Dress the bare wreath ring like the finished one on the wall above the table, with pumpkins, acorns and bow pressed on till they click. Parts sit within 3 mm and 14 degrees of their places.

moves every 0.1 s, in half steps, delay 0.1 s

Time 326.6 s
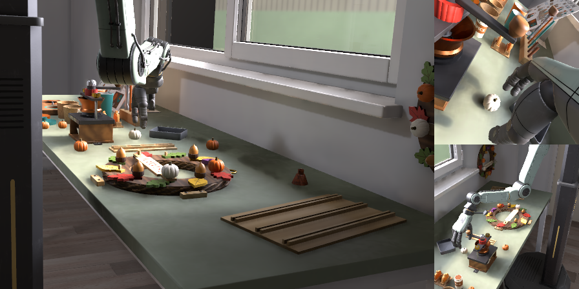C512 R450580711500600500473500596077t519508649i531604650m508604650r487548580e451526599

R476522519
R484526512t500505500i500495500m500495500
R492526506t500504500i500495500m500495500
R498522500t500504500i500495500m500495500
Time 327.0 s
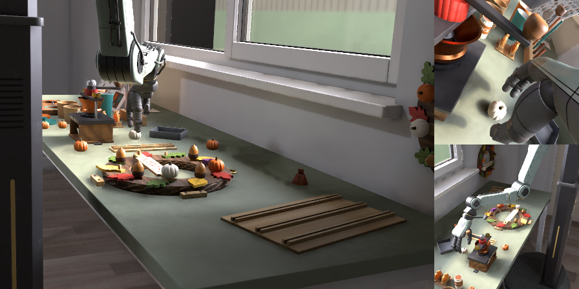C512 R445585715500600499472501596066t520514649i531599650m508599650r487548580e450525602

R500522498t500504500i500495500m500495500
R502520500t500504500i500495500m500495500
R502512500t500504500i500495500m500495500
R500504500t500504500i500495500m500495500
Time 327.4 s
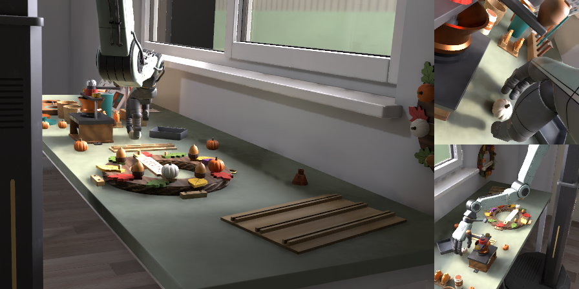C512 R445590715500600500472500596054t520519649i531593650m508592650r487548580e450525602

Rt500504500i500494500m500495500
Rt500504500i500494500m500495500
Rt500504500i500494500m500495500
Rt500504500i500494500m500495500
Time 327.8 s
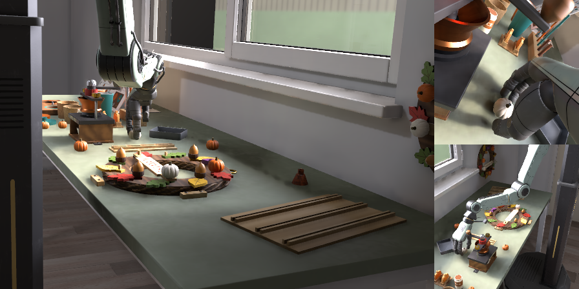C512 R445590715500600500472500596043t520524649i531585650m508586650r487548580e450525602

Rt500504500i500494500m500495500
Rt500504500i500494500m500495500
Rt500505500i500494500m500495500
Rt499500500i500499500m500498500
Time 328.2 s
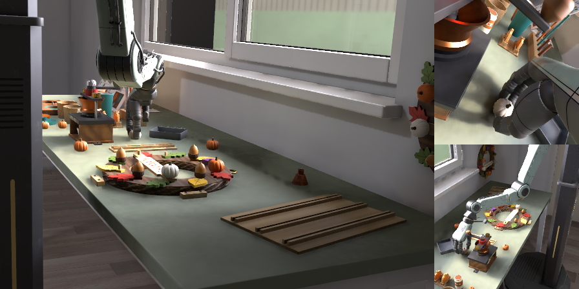C512 R445590715500600500472500596034t520527649i531579651m508580650r487548580e450525602

Rt500508499i499496499m500498499r500500499
Rt501515497i499493498m500495498r500500496
R500486500t502520495i499491497m500493497
R502460498500502500500r500500496
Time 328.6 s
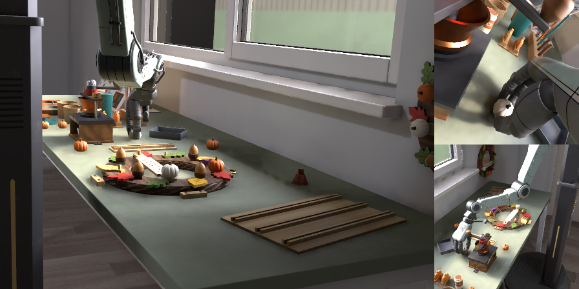C512 R445589714500600500472500596031t519528649i531578650m508579650r487549577e450525602

R504442482500508500500t502519496i498489497m500490497r500500497
R507440458500520500500i498488497r500500497
R510446440500528500500r500501497
R514464418500540500500
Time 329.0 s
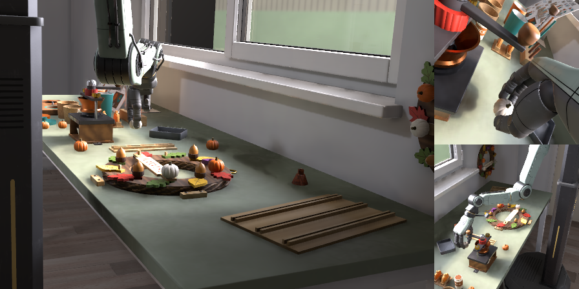C512 R446577708500600500483500599031t519529649i531578650m508578650r487549573e449528592

R517484396498550500500t502520495r500501497
R519496383498554500500
R519498381498556500500i498490497r500501497
R519502381498556500500
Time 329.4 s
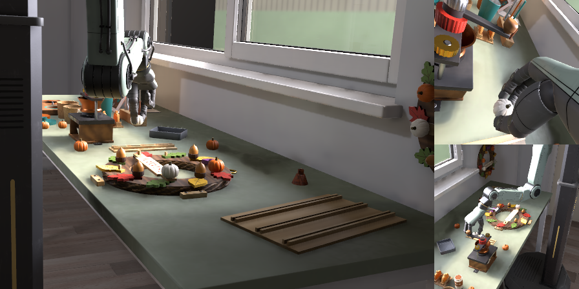C512 R450574685500600500521500598030t519529649i531578650m508578650r487550570e446533567

R521502383498556500500
R521502383498556500500t503520495r500501499
R519502383498556498500
R519502381498556498500
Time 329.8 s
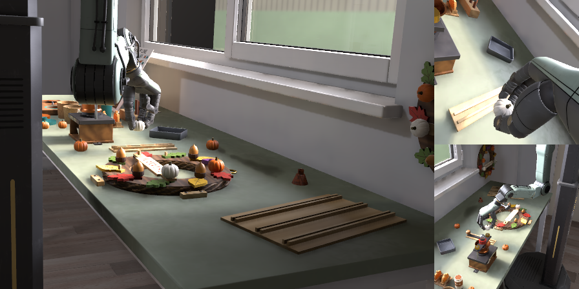C512 R455573659499600501560500580030t520529649i531578650m508578650r487551568e447532545

R521502381498556500500
R521502383496556500500
R519502387496556500500
R516502406498546498500
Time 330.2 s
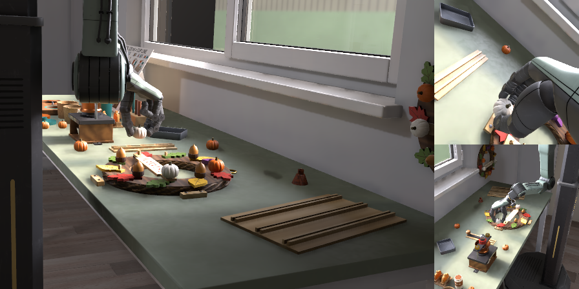C512 R459573633499600501588500548030t520529649i531578650m508578650r487551568e453527529

R512502430498534498500
R507502460496520500500
hold
R500502500
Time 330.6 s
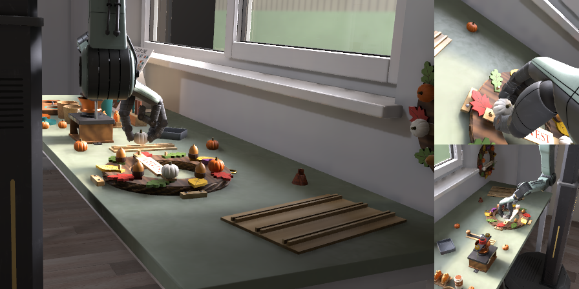C512 R462573620500600501596500527030t520529649i531578650m508578650r487551568e456526525

hold
hold
R494506504
R486512510
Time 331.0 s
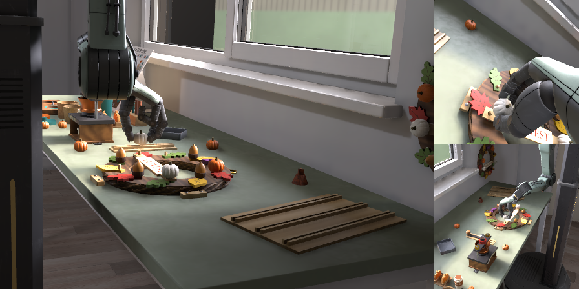C512 R462574621500600500596500527030t520529649i531578650m508578650r487551568e456526526

R488514510
R494514508
R496512504
R498512500
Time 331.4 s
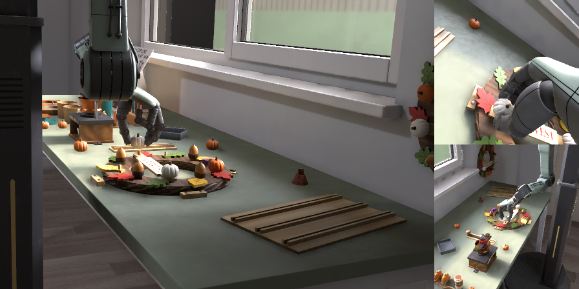C512 R459577623500600500596500527030t520529649i531578650m508578650r487551568e456527528

R500512498
R500510500
R500506500
hold
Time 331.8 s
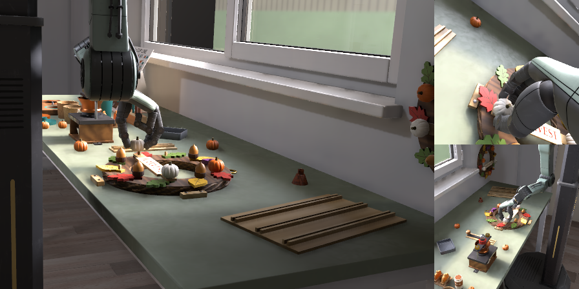C512 R459579623500600500596500527030t520529649i531578650m508578650r487551568e456527528

hold
R500498500
R502490500
R506486500
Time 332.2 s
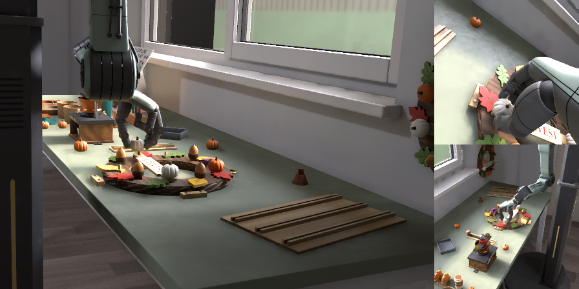C512 R459578623500600500596500527030t520529649i531578650m508578650r487551568e456527528

R510484498
R512482496
R512484498
R506490500
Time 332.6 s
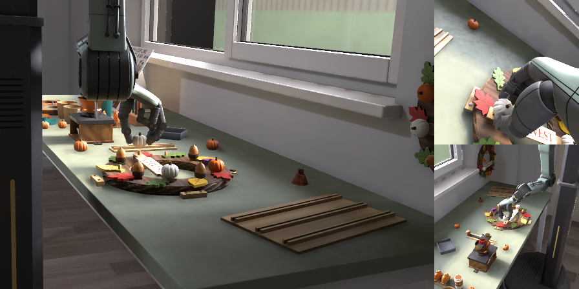C512 R462574622500600500596500527030t520529649i531578650m508578650r487551568e455526527

R502498500
Rt501520495
hold
hold
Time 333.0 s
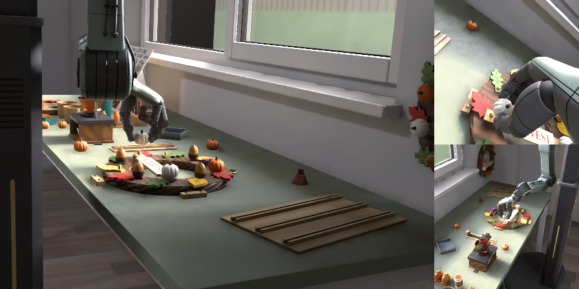C512 R462574622500600500596500527030t520529649i531578650m508578650r487551568e455526527

hold
R500498500
hold
hold
hold
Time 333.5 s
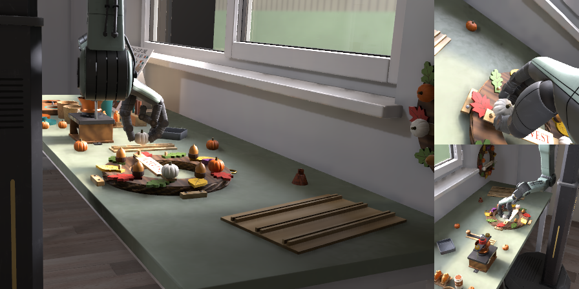C512 R462574622500600500596500527030t520529649i531578650m508578650r487551568e455526527

R492506502
R484512504
R486514502
R492514500
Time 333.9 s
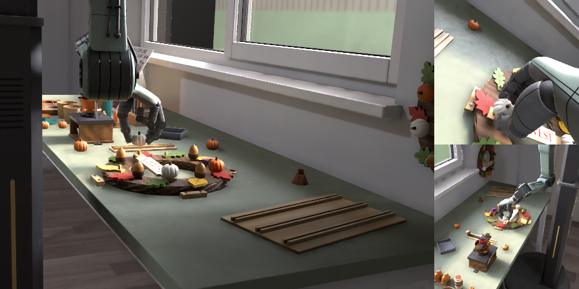C512 R460576623500600500596500527030t520529649i531578650m508578650r487551568e456527528

R498512500
R500512500
R500510500
R500508500
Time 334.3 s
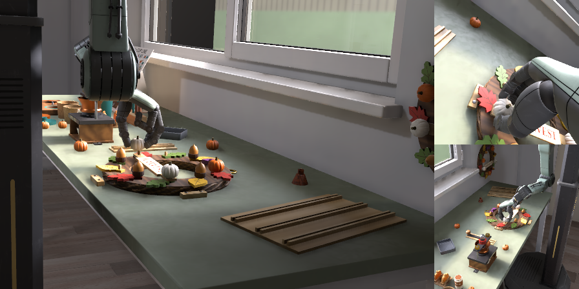C512 R459578623500600500596500527030t520529649i531578650m508578650r487551568e456527528

R500506500
hold
hold
R500496500
R500490498
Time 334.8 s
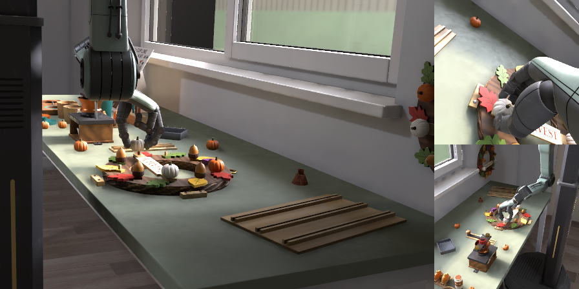C512 R459578623500600500596500527030t520529649i531578650m508578650r487551568e456527528

R506484498
R510482498
R512484498
R512484498
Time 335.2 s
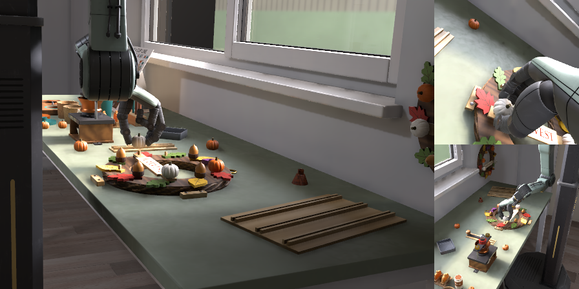C512 R461575622500600500596500527030t520529649i531578650m508578650r487551568e455526527

hold
R502498500
hold
hold
R492506502
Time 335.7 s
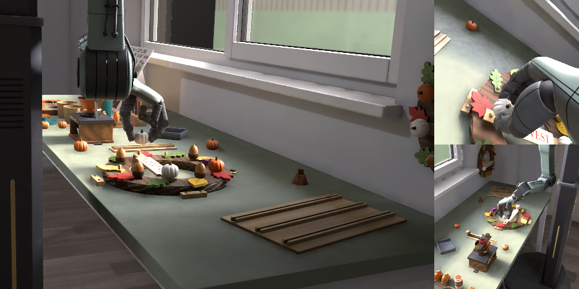C512 R462574622500600500596500527030t520529649i531578650m508578650r487551568e455526527

R484512504
R486514504
R492514502
R498512500
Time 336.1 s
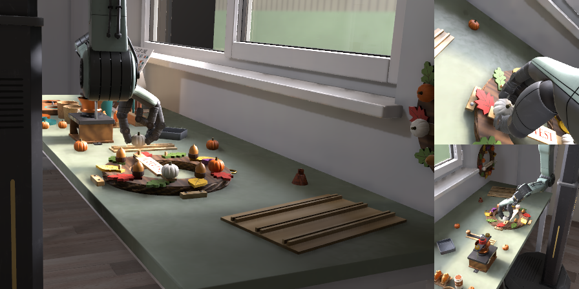C512 R460576623500600500596500527030t520529649i531578650m508578650r487551568e456527528

R500512500
R500510500
R500510500
hold
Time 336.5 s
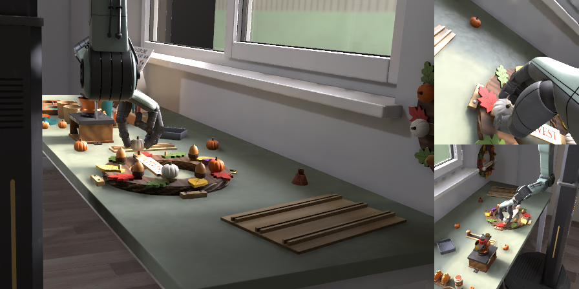C512 R460579623500600500596500527030t520529649i531578650m508578650r487551568e456527528

hold
R500496500
R500490498
R506484498
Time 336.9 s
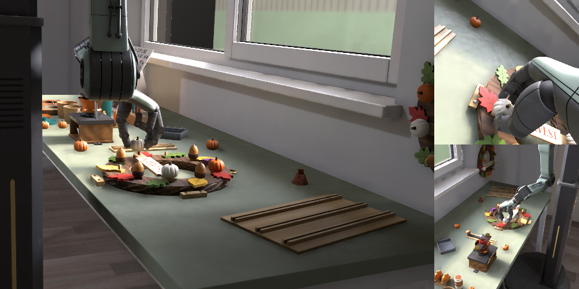C512 R459578623500600500596500527030t520529649i531578650m508578650r487551568e456527528

R510482498
R512484498
R512484498
hold
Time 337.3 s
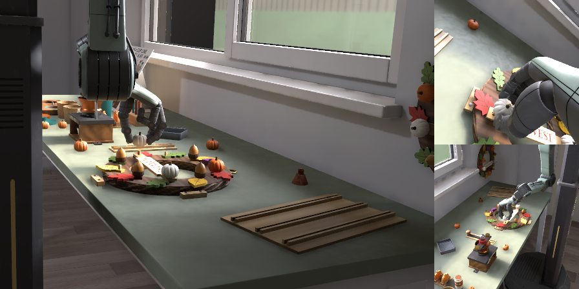C512 R462574622500600500596500527030t520529649i531578650m508578650r487551568e455526527

R502498500500500498500
hold
hold
R492506502
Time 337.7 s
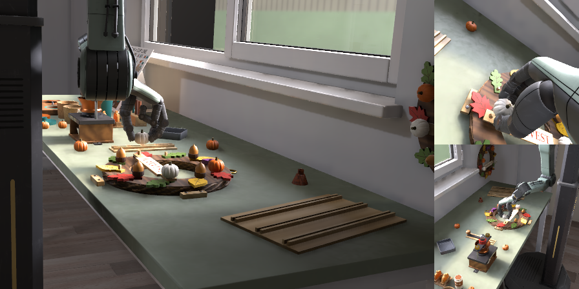C512 R462574622501600500596500527030t520529649i531578650m508578650r487551568e455526527

R484512504
R486514502t503520496m499490496
R492514502502502502500
R498514500
